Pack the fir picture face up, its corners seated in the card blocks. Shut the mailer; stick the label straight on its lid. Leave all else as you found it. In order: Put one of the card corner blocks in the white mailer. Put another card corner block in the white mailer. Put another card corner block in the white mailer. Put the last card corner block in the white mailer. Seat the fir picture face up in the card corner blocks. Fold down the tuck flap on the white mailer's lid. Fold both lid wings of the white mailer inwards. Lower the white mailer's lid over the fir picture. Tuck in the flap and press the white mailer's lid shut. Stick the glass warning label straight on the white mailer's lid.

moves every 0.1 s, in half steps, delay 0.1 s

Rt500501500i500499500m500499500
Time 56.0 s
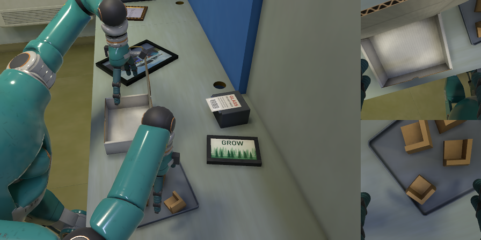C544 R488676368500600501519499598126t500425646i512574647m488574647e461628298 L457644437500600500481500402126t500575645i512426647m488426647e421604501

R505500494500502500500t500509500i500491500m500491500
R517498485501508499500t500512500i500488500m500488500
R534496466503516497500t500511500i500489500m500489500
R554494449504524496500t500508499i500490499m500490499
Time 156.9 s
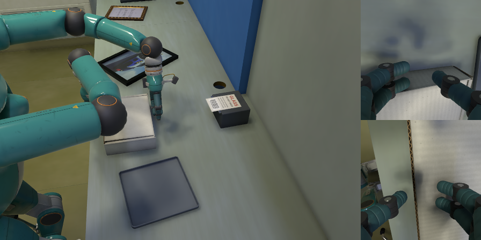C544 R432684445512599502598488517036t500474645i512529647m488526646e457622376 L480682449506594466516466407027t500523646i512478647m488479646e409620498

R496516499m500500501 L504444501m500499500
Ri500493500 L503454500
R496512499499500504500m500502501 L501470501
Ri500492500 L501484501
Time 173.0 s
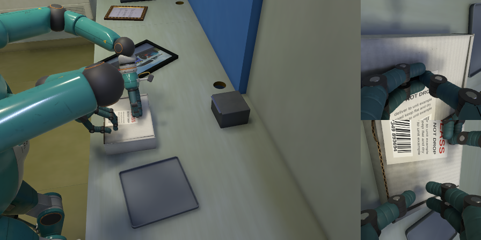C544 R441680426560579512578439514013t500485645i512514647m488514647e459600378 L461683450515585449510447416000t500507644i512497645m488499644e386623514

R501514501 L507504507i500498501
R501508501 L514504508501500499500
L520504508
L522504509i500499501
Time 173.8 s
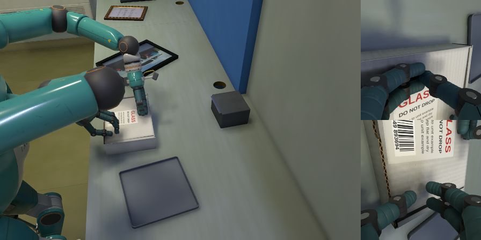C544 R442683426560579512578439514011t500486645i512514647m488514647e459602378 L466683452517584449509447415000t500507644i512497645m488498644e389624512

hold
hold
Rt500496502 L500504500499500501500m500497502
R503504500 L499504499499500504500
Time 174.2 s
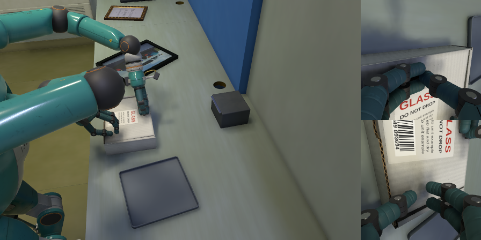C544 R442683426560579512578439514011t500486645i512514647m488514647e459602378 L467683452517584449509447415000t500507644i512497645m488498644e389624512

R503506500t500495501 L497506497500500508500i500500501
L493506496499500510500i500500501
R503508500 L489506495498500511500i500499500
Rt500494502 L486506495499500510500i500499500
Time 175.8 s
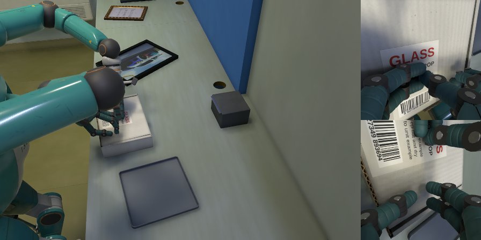C544 R441683426560579512578439514011t500487645i512514647m488514647e459603378 L444684446509585448514447416000t500506644i512498645m488497645e378622517

R501504501t500487504 L470488497
R501498501 L483476498
R500486500 L494472497i500501500
R497474500t500489503e500478500 L497478500
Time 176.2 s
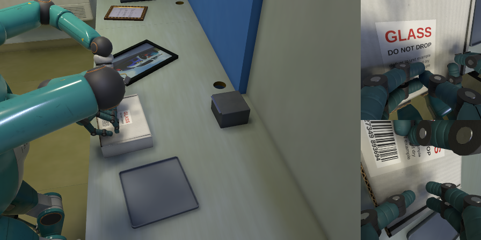C544 R442682426560579511578439514015t500483646i512514647m488514647e459602378 L439680445509585448514447416000t500506644i512497646m488496646e374619519

R497470500 L499488501e501486501
R497476500t500505499 L500496500
R500486500t500509497
Rt500510497
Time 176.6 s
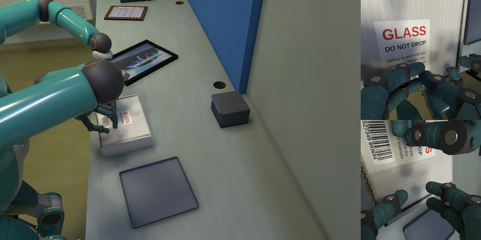C544 R441677426560579512578439514021t500476648i512514647m488514647e459598377 L439678445509585448514447416000t500506644i512497646m488496646e374617520

Lt500498500
hold
hold
Lt500498499
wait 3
R500492494t500492500i500508500m500508500 L499492504t500501500i500499500m500497500
R501478490t500484500i500517500m500517500 L498482511t500513501i500487501m500487501
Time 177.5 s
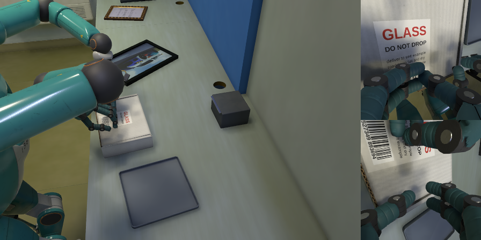C544 R441676426560579511578439514013t500484646i512514647m488514647e459597377 L439678445509585448514447416000t500505645i512497646m488495646e374617520

R504460481t500483500i500518500m500518500 L497468524t500525501i500475501m500478501
R506448470500502500500 L494456536t500524501i500478501m500479501
R507442460 L493450546t500520500i500480500m500481500
R507442454e513452457 L492452553t500510500
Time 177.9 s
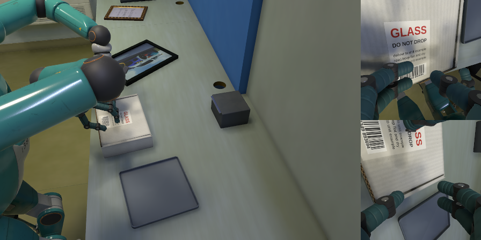C544 R442669422560579511578439514045t500468646i512531647m488531647e461592373 L438671450509585448514447416029t500525646i512479647m488478647e371612521

R510446452e513454454 L492456561
R510454454e511460453 L492460564t500501500
R506468464 L491464560
R505476477 L492466555i500499500
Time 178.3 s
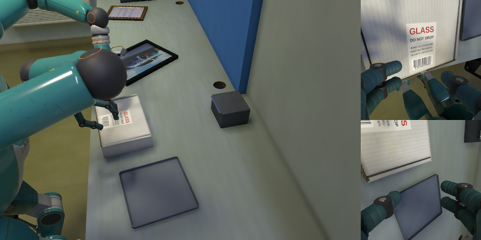C544 R444657412560579511578439514050t500466646i512533647m488533647e464583363 L436662463509585448514447416049t500534646i512468647m488467646e363605523

R502494489 L491480541
L497484527
hold
hold
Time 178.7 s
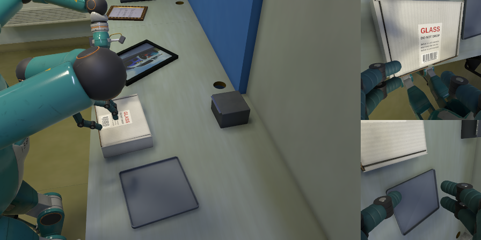C544 R444654408560579511578439514050t500466646i512533647m488533647e465581359 L434656472509585448514447416050t500534646i512467647m488467646e358601524

hold
L500500500
hold
hold
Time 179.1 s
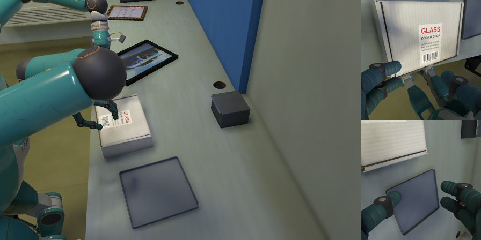C544 R445654409560579511578439514050t500466646i512533647m488533647e465581359 L434655472509585448514447416050t500534646i512467647m488467646e358601524

hold
hold
hold
hold
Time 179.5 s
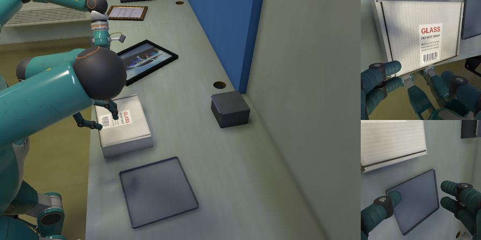C544 R445654409560579511578439514050t500466646i512533647m488533647e465581359 L434655472509585448514447416050t500534646i512467647m488467646e358601524

done
